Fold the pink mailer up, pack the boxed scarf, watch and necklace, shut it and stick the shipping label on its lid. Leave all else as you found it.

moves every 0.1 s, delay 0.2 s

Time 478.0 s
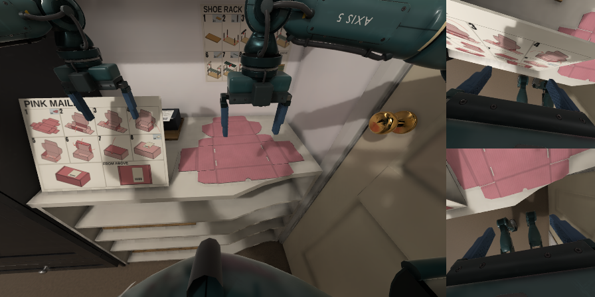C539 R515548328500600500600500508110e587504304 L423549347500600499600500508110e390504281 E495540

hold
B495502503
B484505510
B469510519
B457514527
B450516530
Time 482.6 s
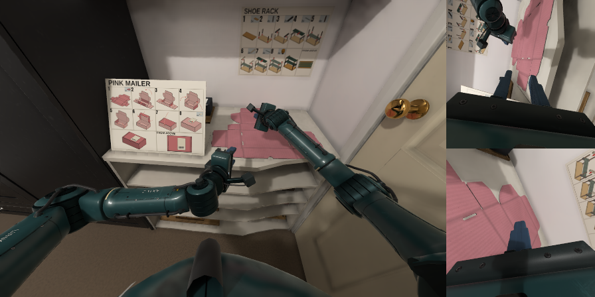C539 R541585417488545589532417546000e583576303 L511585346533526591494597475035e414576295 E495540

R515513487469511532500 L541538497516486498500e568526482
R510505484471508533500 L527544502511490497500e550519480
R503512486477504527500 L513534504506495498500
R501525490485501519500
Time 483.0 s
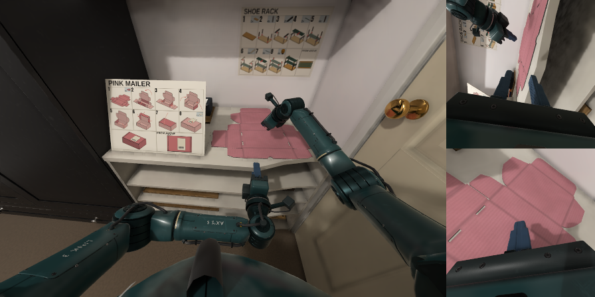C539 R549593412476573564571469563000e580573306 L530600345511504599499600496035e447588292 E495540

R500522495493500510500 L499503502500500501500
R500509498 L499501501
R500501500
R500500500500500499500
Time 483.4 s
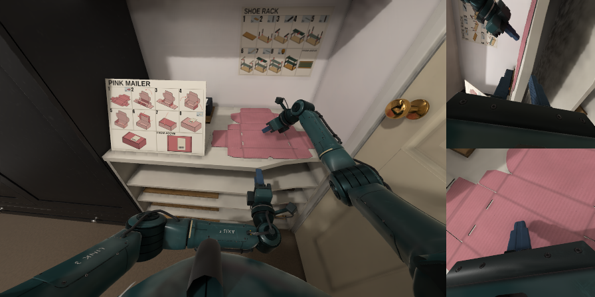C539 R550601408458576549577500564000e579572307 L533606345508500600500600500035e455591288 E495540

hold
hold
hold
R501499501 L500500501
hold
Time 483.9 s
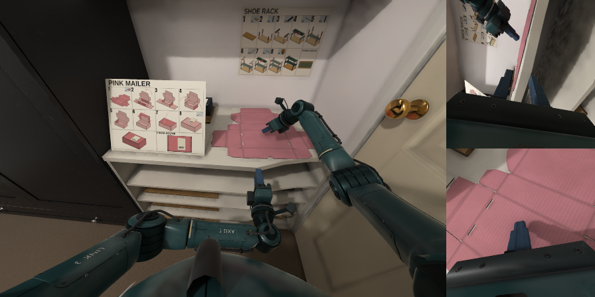C539 R550601408459577549577500564000e579572308 L533606345508500600500600500035e455591288 E495540

hold
hold
R500511500
R500521500
R500520500
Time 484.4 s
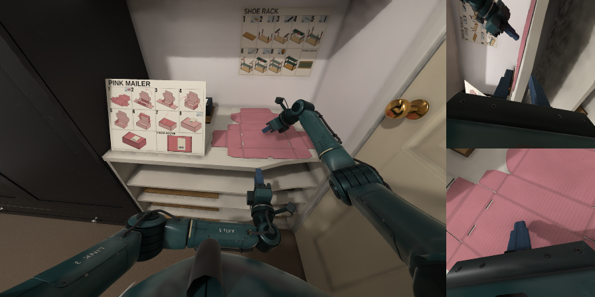C539 R550600409459577549577500564000e579571308 L533606346508500600500600500035e455591288 E495540

R500511498
R500512484
R500512468
R500512459
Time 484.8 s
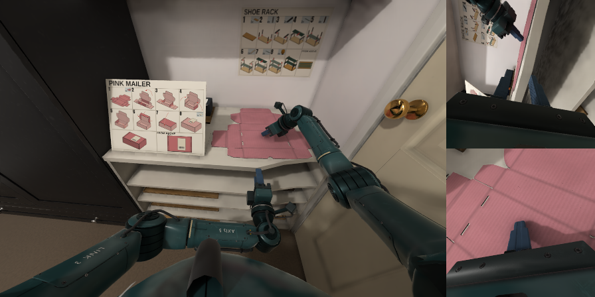C539 R550605409458575551577499564000e578573307 L533606346509500600500600500035e455591288 E495540

R499512457
R499512457496499499500
R499512457
R499512457
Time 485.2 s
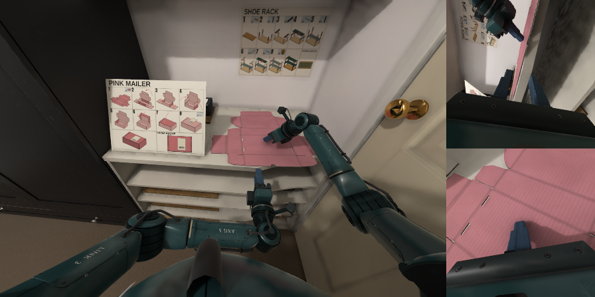C539 R550605395459574553577498563000e588584296 L533606346509500600500600500035e455591288 E495540

R499512457
R499513458
R499513460
R499513473
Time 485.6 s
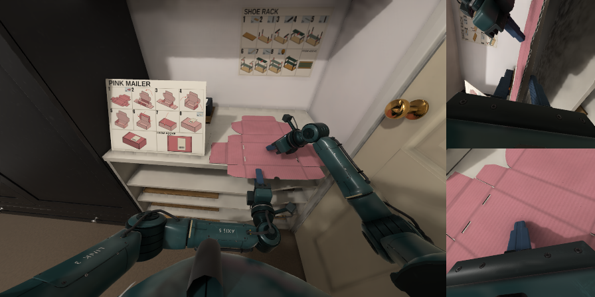C539 R550605379459574553577498563000e596590283 L533606346509500600500600500035e455591288 E495540

R499513487
hold
hold
R499496495495500502500 L501500507500499500500
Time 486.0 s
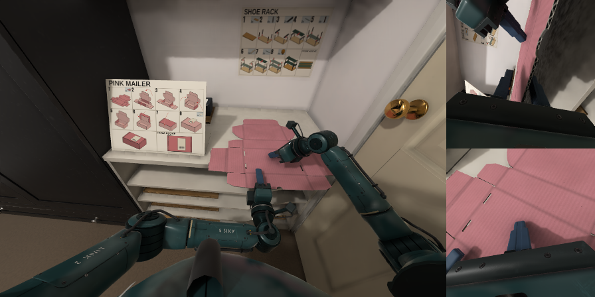C539 R550605369459574553577498563000e600592276 L533606346509500600500600500035e455591288 E495540

R499479494494502505500 L502500513500498500500
R501464495496505510500 L502499515500497500500
R502461493496507514500 L501499513500498500465
R504463491495507516500 L501500508500499500500
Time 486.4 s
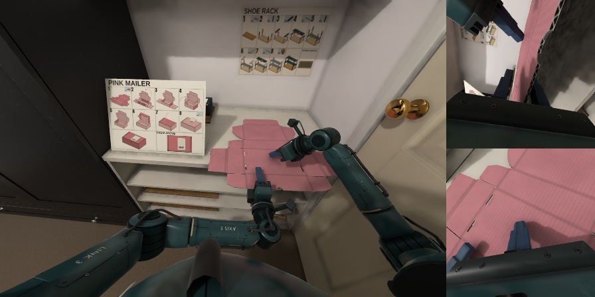C539 R550601367457575550578504562000e600591277 L533606348507500600500600500035e456591288 E495540

R505463489495507516500
R506464487496508516500
R507465486496508516500e501502495
R507466485495508516500 L500501500
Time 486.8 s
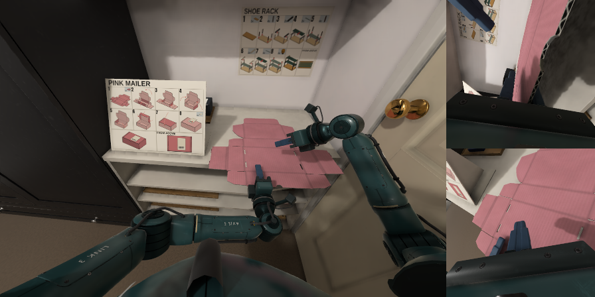C539 R551584364446567550581526553000e602589277 L533606352505500600500600500018e458590288 E495540

R506465486496508516500 L500500498501500500500
R506465487496507516500 L499494488506502499500
R506464488496507516500 L497485477511504499500
R506463490496508516500 L496474472514503499500
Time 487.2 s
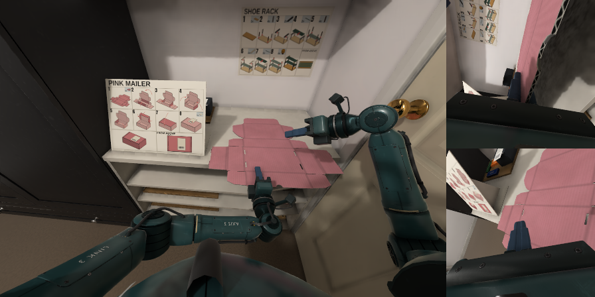C539 R554569357438556554578548540000e603590275 L533606352505500600500600500003e458590288 E495540

R506463492495508516500 L497464472516501499500e495497505
R505463494495508516500 L497457473517500498500e498493507
R505462496496508516500 L493454473518499498500e496491509
R505461497496508516500 L488453476517499499500e490495506
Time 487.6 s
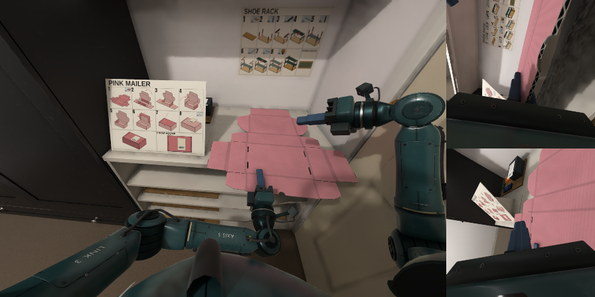C539 R557553353432544559568568527000e603589277 L532596341509481598502598519003e454590289 E495540

R504462499496507516500 L483456480516500499500e482500503
R504462500496507516500 L475461487515500498500e475503500
R504465500496507515500 L470468493513499498500e471501501
R503478500498505509500 L472478498509499499500
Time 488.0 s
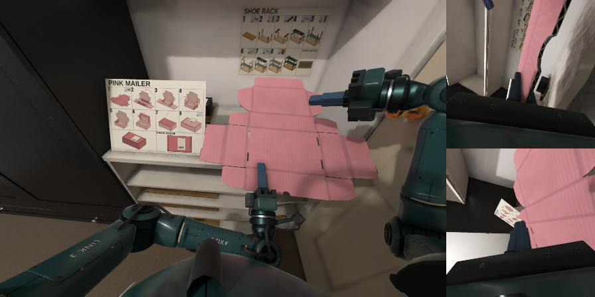C539 R559536352430532565552584515000e602585282 L527576330508457590504590542003e449588292 E495540

L477487500506500500500
R500500500 L487494501
hold
L500500500501500499500
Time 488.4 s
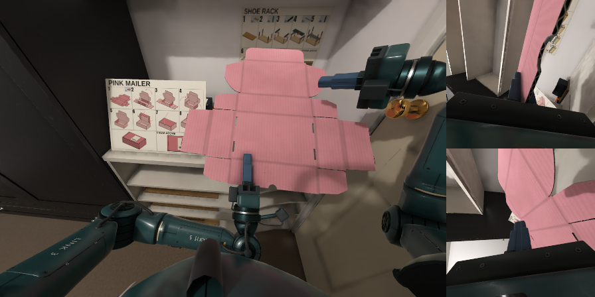C539 R560526352431524569540591508000e602582286 L515566329508445583505584555003e438587293 E495540

hold
hold
hold
hold
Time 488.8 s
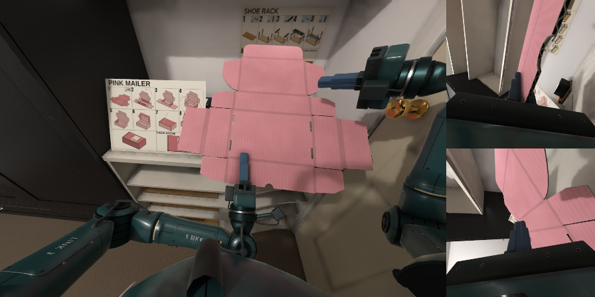C539 R560526352431524569540591508000e602582286 L514566329507444583505583556003e437587293 E495540

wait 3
R500501503 L485500501
R500501507499499500500 L470500502501499499500
R499501514499498500500 L459499503e462492498
R499501521498497500500 L453499503e457489496
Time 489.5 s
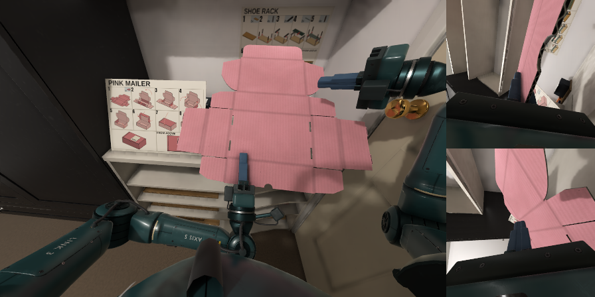C539 R560526352431524569540591508000e602582286 L512566329507444583505583555003e434587293 E495540

R498502528497496501500 L450500503501499499500e454488492
R494505534497495501500 L450500503501498499500e456488489
R488508537497495501500 L450500503e456485486
R482511537497495501500 L451500503500499499500e458484483
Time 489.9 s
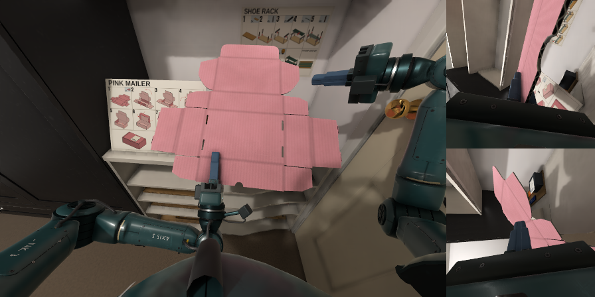C539 R560527361428526564540592507000e601579290 L492566330506444583505583556003e416583291 E495540

R476513535496494501500 L452500503e460483481
R472515532496494500500 L455500503501498499500e465484481
R468513528497494500500 L463500502e473486483
R464510524496494501500 L472500501e480488486
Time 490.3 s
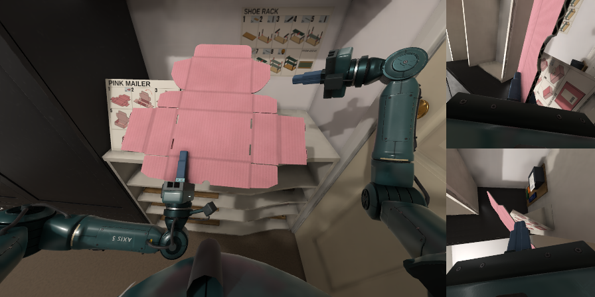C539 R552532377422528556537593506000e594574299 L471566332505444583505583556003e396576283 E495540

R460507518496494501500 L482500501
R456505513496495501500 L489499501500499499500
R453502508498497500500
R452499505
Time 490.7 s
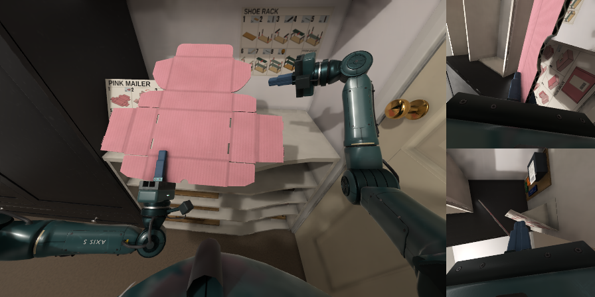C539 R537536387417530546536593504000e584570306 L458566332503444583505583556003e387570277 E495540

R451497504 L500500500
R453497503500500501500
R471500501499498502500 L500502500497500500500
R488504498499497503500 L501506500493501501500
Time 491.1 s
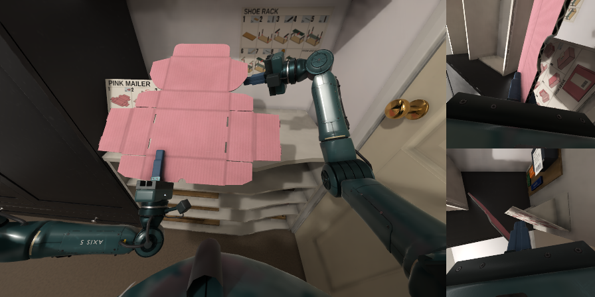C539 R515537390415531543536593503000e573568311 L457566333502444583505583556003e386570277 E495540

R498511496499497502500 L501515500488501502500
R499518495499496501500 L501524500484501503500
R500526493498495501500 L501532500480501504500
R500532489497494501500 L501537501478501504500e496499495
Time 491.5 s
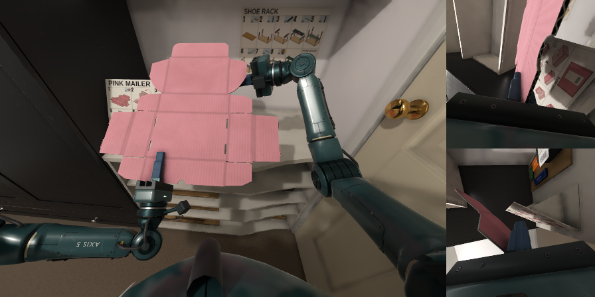C539 R507539390413529540533594503000e568570311 L457569333502452588505588548003e385570275 E495540

R499536482496493501500 L500539501477500504500e497498498
R498537475496493501500 L499537501478499504500e498499498
R496536465495492499500 L499535502482499503500e501502498
R496534458494492497500 L500533502486499502500e503504500
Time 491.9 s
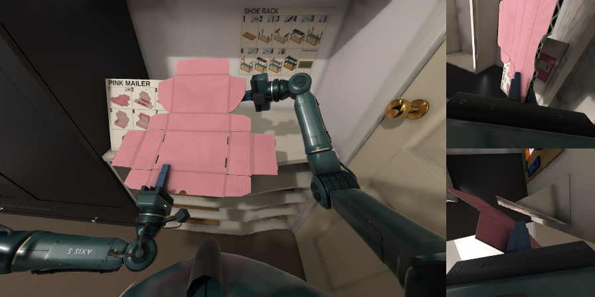C539 R507552385409529531531595502000e569578307 L457584332505479598503598521004e384570273 E495540

R495535453494492495500 L500531502491499502500e505507501
R495538451495492494500 L500527501e507510501
R493544456495493492500 L500522501e507509501
R493548466495494489500 L499516502
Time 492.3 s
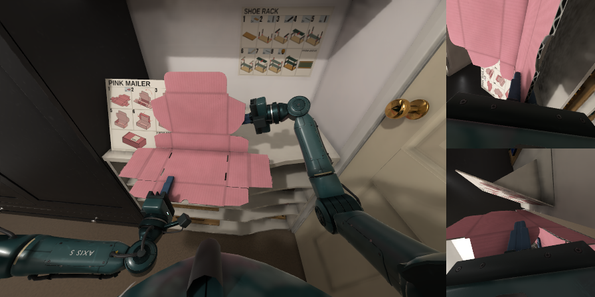C539 R505567368408534518534594498000e573589297 L457598333505499600500600501003e384572272 E495540

R492548479496496486500 L500508502
R491544491498499483500
R493536498499501482500
R497526502500504484500
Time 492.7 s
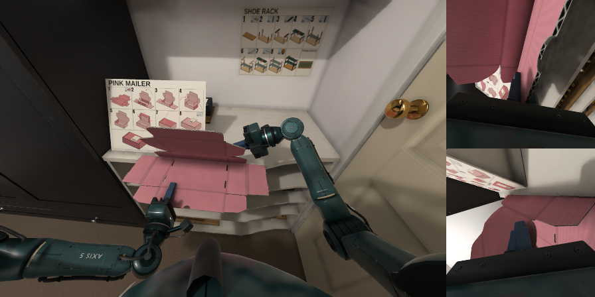C539 R502587352413549508549587496000e576597288 L457606333505500600499600500003e386575272 E495540

R499522502500505487500
R499522504500504491500
hold
R500516504 L502499500
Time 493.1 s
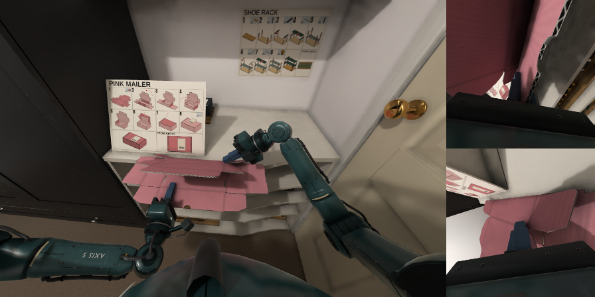C539 R501595352425566511566575494000e576595290 L456606334503500600498600500003e387576273 E495540

R502508510
R506500519500501499500
R513497527501501501500
R519495529502501504500
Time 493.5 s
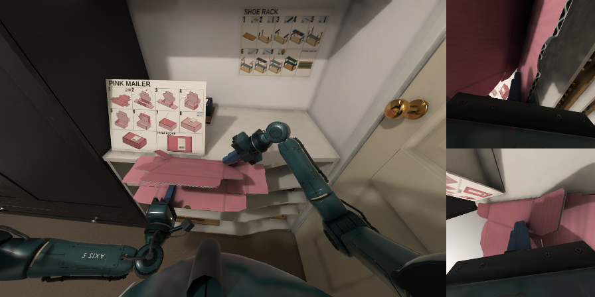C539 R501596353428568512568573493000e576595291 L457606333503500600498600500003e387576273 E495540

R526502528502501504500 L499500500501500499500
R530509524501500504500
R530514518501500505500 L500500500501499499500
R526515512501501504500
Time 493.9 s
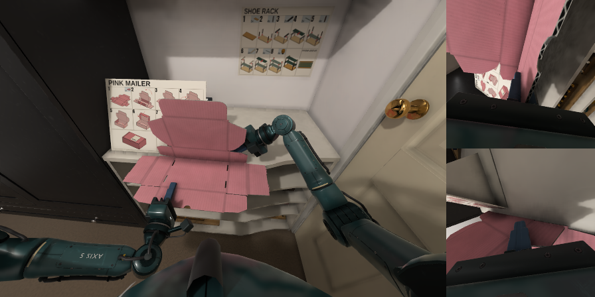C539 R508596364425565513565576493000e577591294 L457606333505500600499600500003e386575272 E495540

R516510506501501502500
hold
R500500501500500500500 L499500500
hold
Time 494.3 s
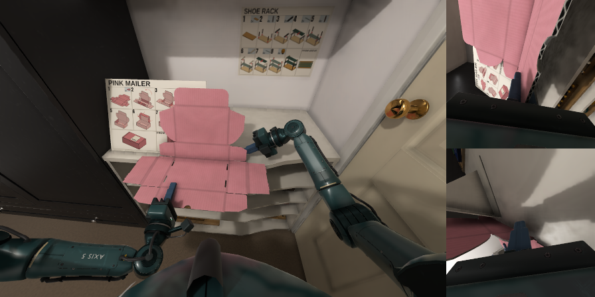C539 R519602369421560514560580494000e580591292 L457606333504499600500600501003e386576272 E495540

hold
R500496486500501500500
R500492473501503500500
R496493465503506498500
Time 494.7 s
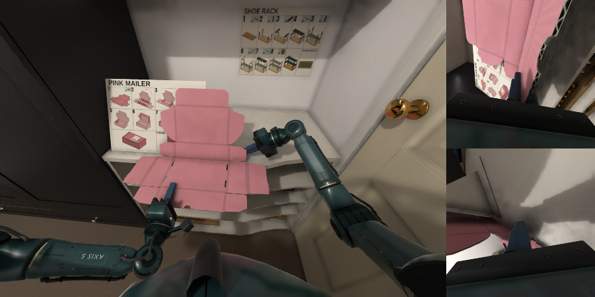C539 R519602370421560514560580494000e580591293 L457606333504499600500600501003e386575272 E495540

R489495464504508497500e507519470 L500500500500499499500
R478495469504510494500e497516478
R467494478504512492500 L499499501
R461494492504512492500
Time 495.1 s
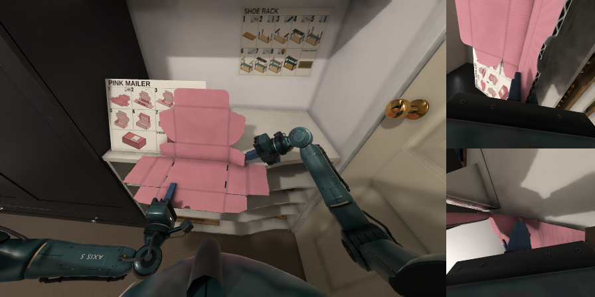C539 R517599356425562523562578492000e585598281 L457606333505500600500600500003e386575272 E495540

R461495505503510494500
R467499515501507495500
R475503520500504495500
R484504520499502496500
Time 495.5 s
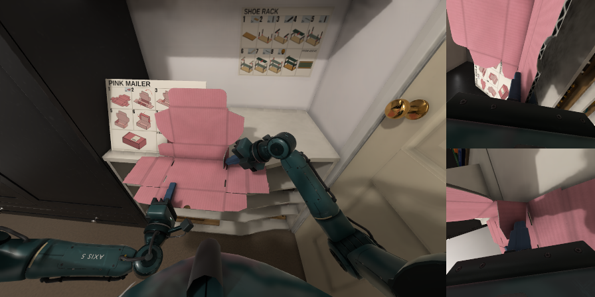C539 R502597352438568539568572484000e576601282 L457606333504499600501600501003e386576272 E495540

R491504516
R496503508499500499500
R502500500499499500500
R522492485499496502500
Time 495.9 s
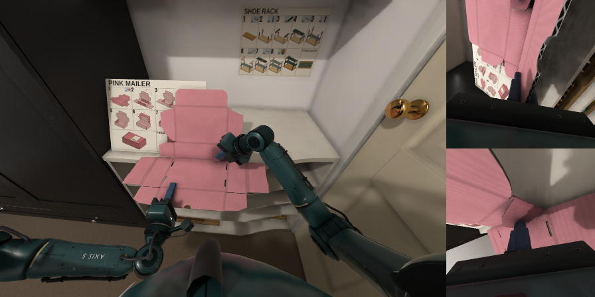C539 R494598360443572541571567481000e567598290 L457606333503500600500600500003e387576272 E495540

R543488475498493503500
R553499490495491501500
R549513512494491498500
R531519515496495498500
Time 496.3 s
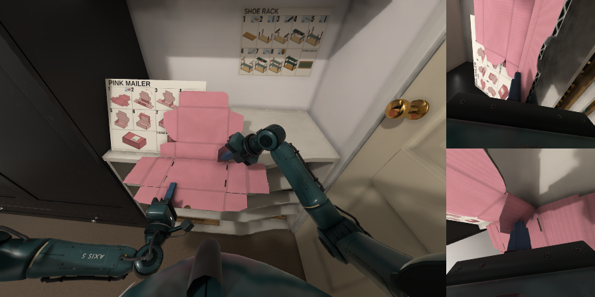C539 R503596355440571536571568483000e575598287 L457606333504500600500600500003e386576272 E495540

R512518506
R502516500
R500513500
R500507500
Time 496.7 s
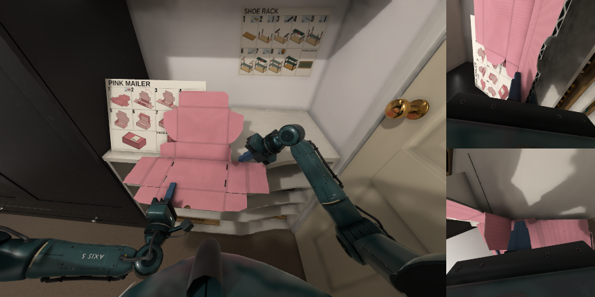C539 R516602359438574527573566485000e582596286 L457606333504500600500600500003e386576272 E495540

hold
hold
L500500500500500500523
hold
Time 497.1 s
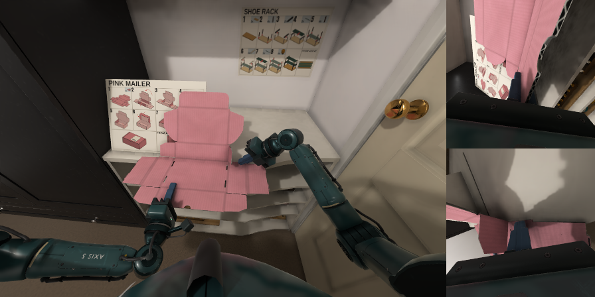C539 R516605359438574527573567485000e582597284 L457606333504500600500600500003e386576272 E495540

R500503500 L500500500501500499500
hold
hold
hold
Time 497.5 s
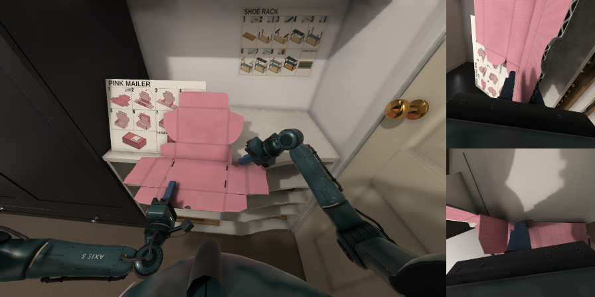C539 R516605359438574527573567485000e582597284 L457606333504499600500600501026e386576272 E495540

L500500492495502500500
L498501478488504501500
L498501477487504501500
L499501488491503500500
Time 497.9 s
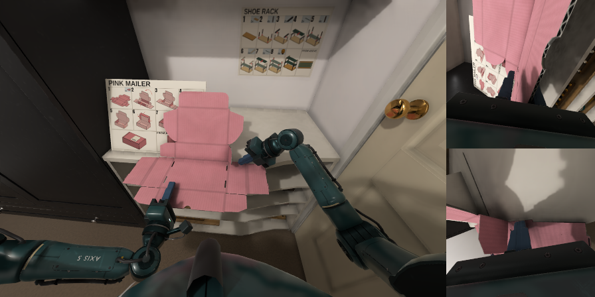C539 R516605359438574527573567485000e582597284 L457606330506504600500600496026e385575271 E495540

L500500498496501500474
hold
hold
hold
